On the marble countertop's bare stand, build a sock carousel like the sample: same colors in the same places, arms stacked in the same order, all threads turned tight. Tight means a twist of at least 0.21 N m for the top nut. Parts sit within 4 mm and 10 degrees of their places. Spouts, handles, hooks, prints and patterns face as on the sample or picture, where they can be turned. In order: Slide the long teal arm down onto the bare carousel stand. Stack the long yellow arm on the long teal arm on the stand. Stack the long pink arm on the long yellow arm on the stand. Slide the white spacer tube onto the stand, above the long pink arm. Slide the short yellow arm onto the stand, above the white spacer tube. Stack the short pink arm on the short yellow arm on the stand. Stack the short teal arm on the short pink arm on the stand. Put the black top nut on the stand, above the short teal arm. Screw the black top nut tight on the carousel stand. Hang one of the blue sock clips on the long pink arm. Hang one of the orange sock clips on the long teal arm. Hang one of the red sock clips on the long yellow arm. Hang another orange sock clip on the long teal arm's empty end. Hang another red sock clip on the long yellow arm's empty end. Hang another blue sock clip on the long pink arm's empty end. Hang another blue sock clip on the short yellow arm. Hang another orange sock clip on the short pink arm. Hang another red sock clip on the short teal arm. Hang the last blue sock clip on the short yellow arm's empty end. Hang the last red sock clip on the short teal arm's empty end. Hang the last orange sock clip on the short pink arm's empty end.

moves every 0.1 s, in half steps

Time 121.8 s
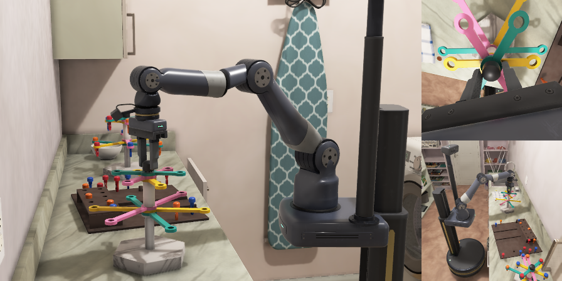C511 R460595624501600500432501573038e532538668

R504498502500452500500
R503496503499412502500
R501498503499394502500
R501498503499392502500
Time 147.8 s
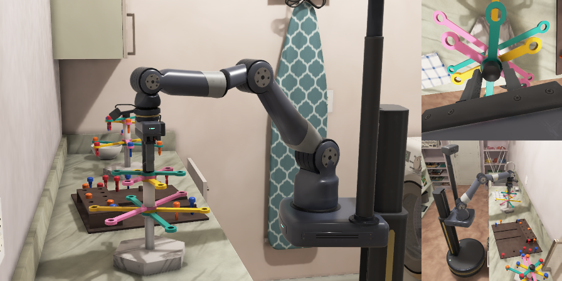C511 R460595624500600500469500595038e532538668

hold
R502500501500500500461
hold
R503498503
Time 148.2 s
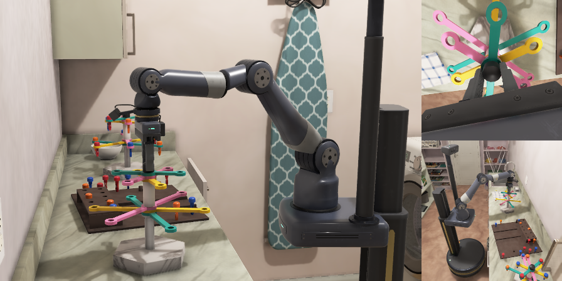C511 R460596624500600500469500595031e532538668

hold
R503498503500508500500
R503498503500546500500
R503498503500588500500
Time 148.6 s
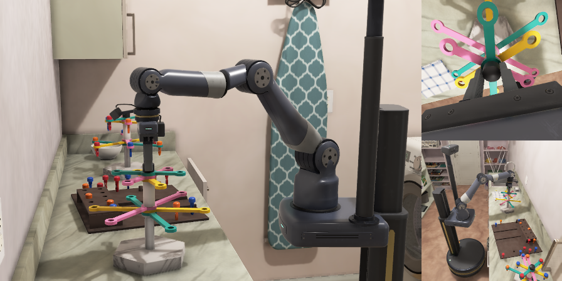C511 R460596624500600500493500600030e532538668

R503498503500608500500
R503498503500608500500
R503498503501608498500
R503498503501608498500
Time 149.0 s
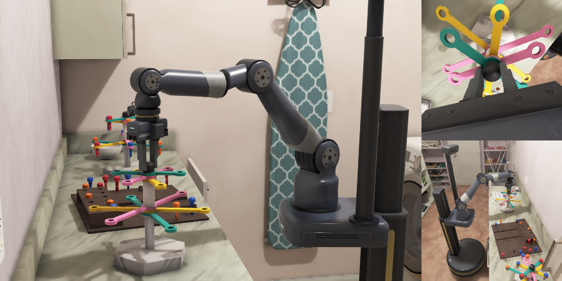C511 R460596624500600500569500573030e532538668

R504498502501608498500
R502498501501608498500
R502498501501610498500
R501498503501610498500
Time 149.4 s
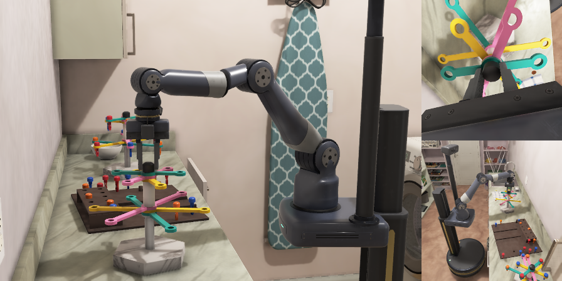C511 R460596624500600500600500499030e532538668

R501498503499610497500
R501498503499610497500
R501498503499610497500
R501498503499610497500
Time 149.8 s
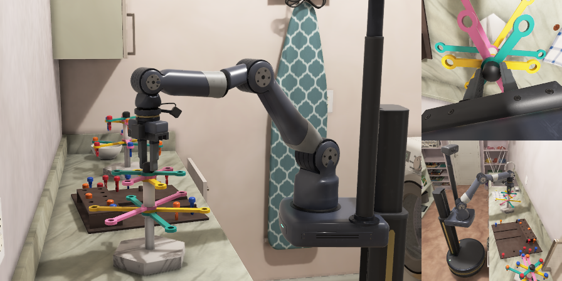C511 R460596624500600500567500426030e532538668

R501498503499610497500
R501498503499610497500
R501498503500610500500
R501496503500610500500
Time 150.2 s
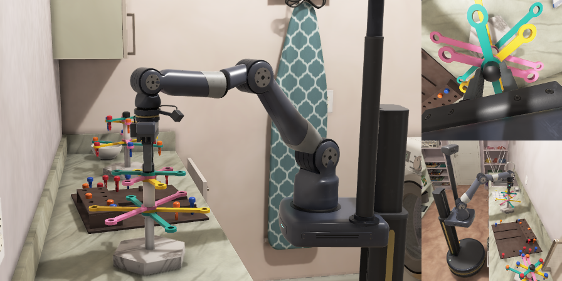C511 R460596624500600500489500401030e532538668

R501496503500610500500
R501496503500608500500
R501498503501608498500
R500498504501610498500
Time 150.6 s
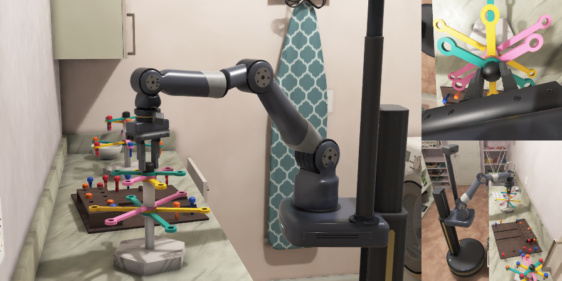C511 R460596624500600500420500440030e532538668

R500498504501610498500
R500498504501612498500
R500498504501610498500
R503496503501602498500
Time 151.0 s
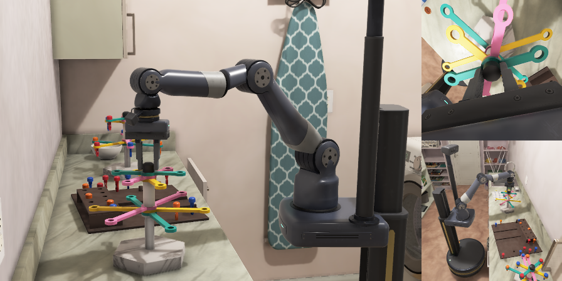C511 R460596624501600500402501517031e532538668

R501496503500568500500
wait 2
R501498503
hold
R501498503500502500513
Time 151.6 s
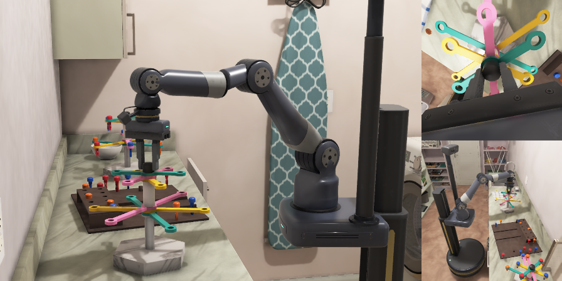C511 R460596624501600500407501536030e532538668

hold
hold
hold
hold
hold
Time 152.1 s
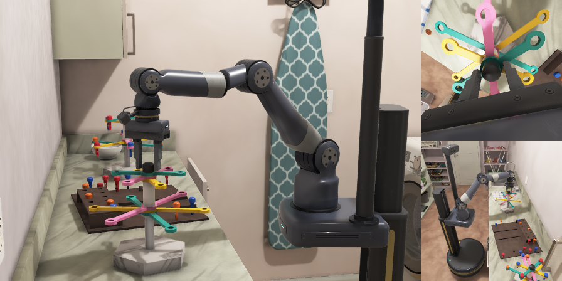C511 R460596624501600500407501536043e532538668

R503478503500500500494
R503460503
R503460503502498501500
R503470508503494499500
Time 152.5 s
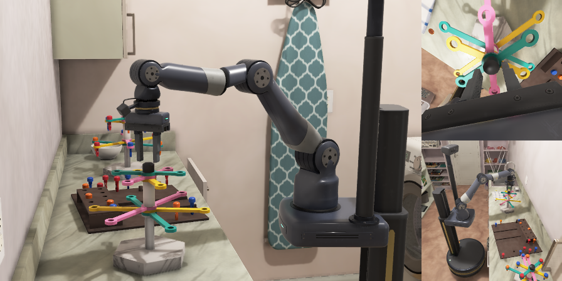C511 R460590624500600500407500536037e532538668

R508478517503492499500
R511482529503490499500
R516488544505484498500
R520498559507480499500
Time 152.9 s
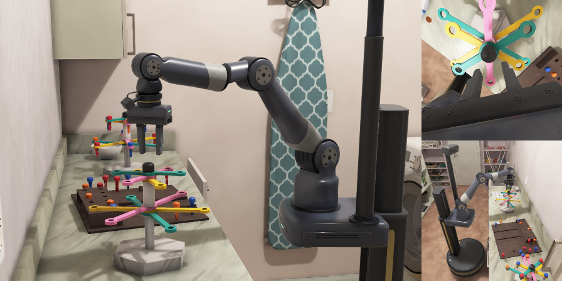C511 R462586630502600503404501528037e533535670

R526510579510476498500
R530522594512470499500
R532532601513466499500
R533536604515466500500
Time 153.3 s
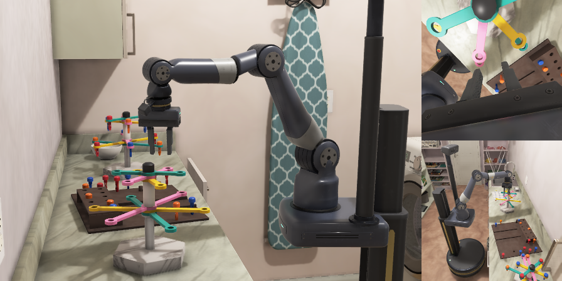C511 R468591649501599512400500506037e542526679

R532540601515466500500
R530544601514464502500
R530548601514464502500
R530548596514466504500
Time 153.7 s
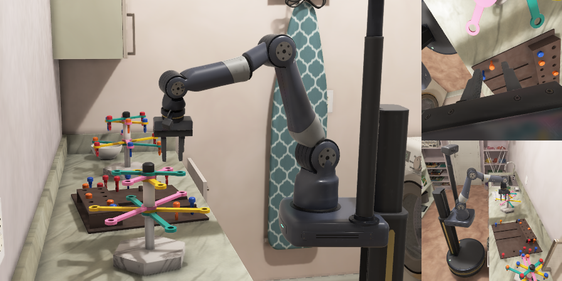C511 R474601671495597523402500479037e551520688

R528550595514466504500
R526552595514466504500
R525554592513466506500
R526556590512466507500
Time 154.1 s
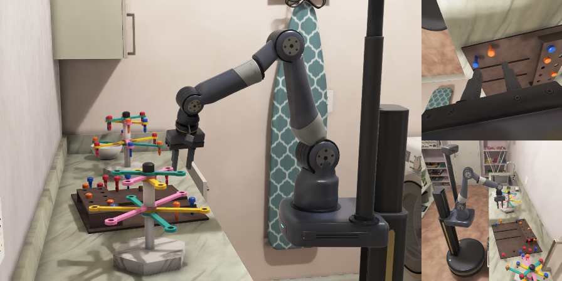C511 R479613691485594529411500454037e558516694

R526558590512466507500
R523560587511466509500
R522562580511466509500
R519562570511468509500
